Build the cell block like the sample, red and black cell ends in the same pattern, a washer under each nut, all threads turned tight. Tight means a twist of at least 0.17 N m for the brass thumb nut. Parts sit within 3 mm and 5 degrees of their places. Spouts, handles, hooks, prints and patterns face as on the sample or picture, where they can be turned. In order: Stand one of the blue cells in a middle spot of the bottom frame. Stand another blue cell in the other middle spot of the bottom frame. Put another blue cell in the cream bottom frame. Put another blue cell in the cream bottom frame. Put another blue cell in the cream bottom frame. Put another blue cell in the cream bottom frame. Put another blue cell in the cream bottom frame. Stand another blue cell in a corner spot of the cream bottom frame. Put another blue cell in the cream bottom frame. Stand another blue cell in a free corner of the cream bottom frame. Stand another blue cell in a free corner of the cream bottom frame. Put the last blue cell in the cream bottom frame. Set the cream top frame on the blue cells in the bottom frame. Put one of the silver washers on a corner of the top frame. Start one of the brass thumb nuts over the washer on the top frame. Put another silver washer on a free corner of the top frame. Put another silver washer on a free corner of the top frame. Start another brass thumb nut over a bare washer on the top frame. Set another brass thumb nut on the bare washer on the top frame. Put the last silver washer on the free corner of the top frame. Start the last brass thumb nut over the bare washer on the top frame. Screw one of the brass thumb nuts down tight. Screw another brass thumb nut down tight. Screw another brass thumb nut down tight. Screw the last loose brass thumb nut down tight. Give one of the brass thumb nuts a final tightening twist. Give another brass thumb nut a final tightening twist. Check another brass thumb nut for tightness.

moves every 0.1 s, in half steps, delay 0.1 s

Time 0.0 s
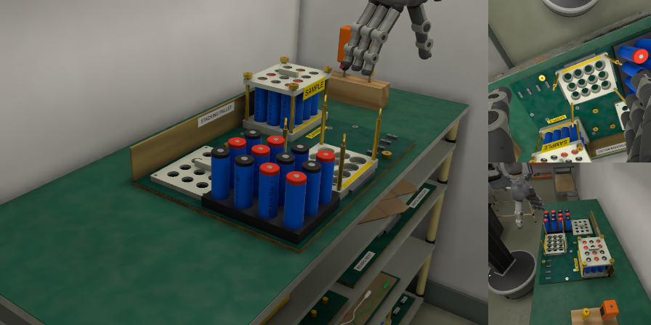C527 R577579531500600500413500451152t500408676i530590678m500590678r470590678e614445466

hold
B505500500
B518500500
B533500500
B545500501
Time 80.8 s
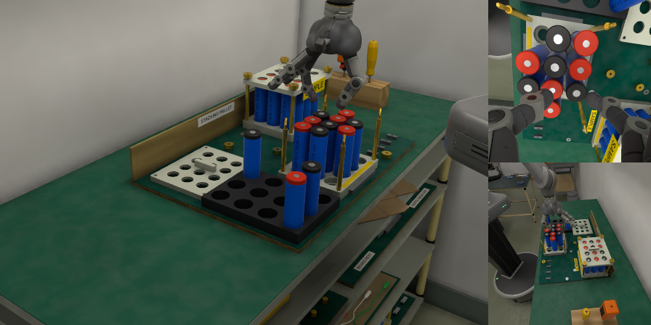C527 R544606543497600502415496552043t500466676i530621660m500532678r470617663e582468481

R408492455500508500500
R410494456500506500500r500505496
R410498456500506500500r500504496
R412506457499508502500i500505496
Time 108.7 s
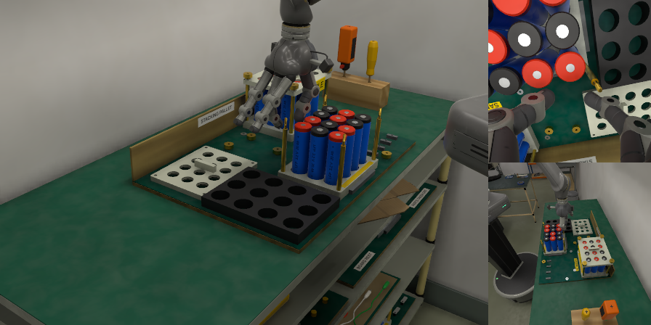C527 R528618541498600498423497436040t500468675i530624657m500530678r470619662e564480480

R505500496r500505496
R504500498r500505496
hold
R502498501500504500500
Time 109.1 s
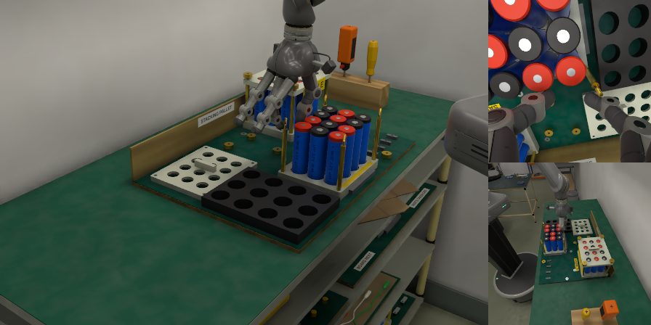C527 R528618540497600498423496436040t500468675i530624657m500530678r470624658e564480480

R501500503500508500500
R500500504500510500500t500499501r500502498
R501500505500512500500
R501500505500512500500
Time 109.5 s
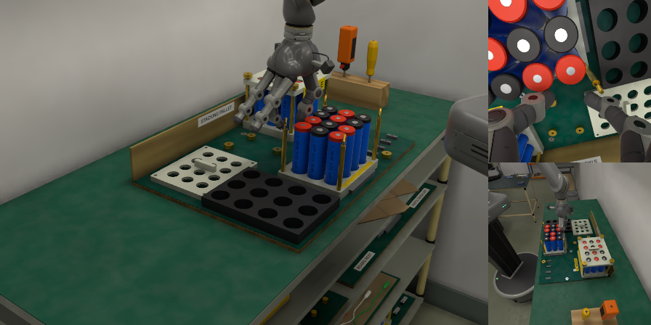C527 R528618541497600498419496441040t500467676i530624657m500530678r470623659e564480480

R501500503500508500500
hold
hold
hold
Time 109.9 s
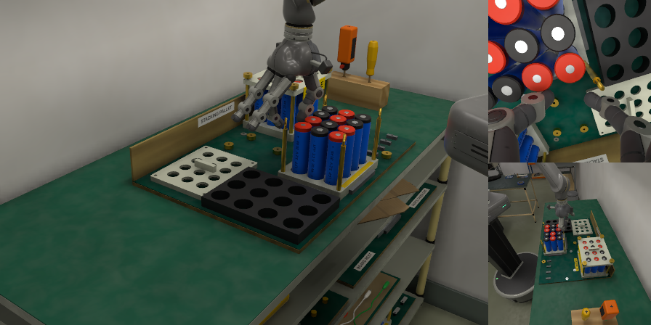C527 R528618542497600498416496445040t500467676i530624657m500530678r470623659e564480480

R498500503
R494498506
R494488506t500501499
R498476503
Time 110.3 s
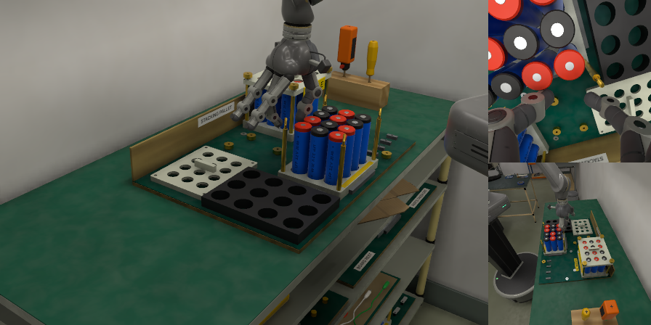C527 R527617543497600498416497445040t500467676i530624657m500530678r470623659e563480480

R499470502e505490487
R498472499
R498486499
R502496501
